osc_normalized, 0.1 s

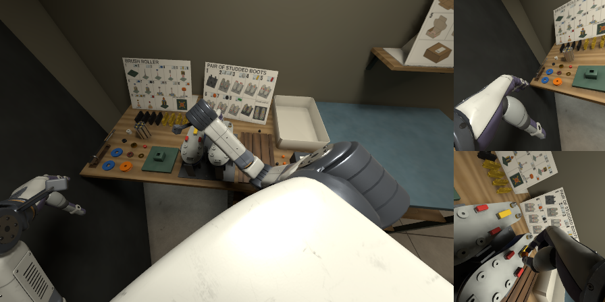R 485 -299 187, -15 -30 -94, 89 -45 0, 0, tips 15 37 124, 16 59 126, 7 46 63, -10 42 56, -22 42 51. L 497 198 252, 18 -9 -98, -98 -8 -18, 96, tips 15 12 123, 21 -106 124, 4 -106 125, -13 -107 122, -28 -104 102. Base. Head -40 54. Camera 106 -45 671, 45 -37 -81, -64 -77 0

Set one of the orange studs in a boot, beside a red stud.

[0.065, 0.118, 0.001, 0.000, 0.001, 0.078, 1.00, 0.000, 0.000, 0.000, 0.000, 0.000, 0.000, 0.000, 0.000, 0.000, 0.000, 0.000, 0.000, 0.000, 0.000, 0.000, 0.000, 0.000, 0.000, 0.000, 0.000, 0.000, -1.00, 0.000, 0.000, 0.000, 0.000, 0.000, 0.000, 0.000, 0.000, 0.000, 0.000, 0.000, 0.000, 0.000, 0.000, 0.000, 0.000, 0.000, 0.000, 0.000, 0.000]
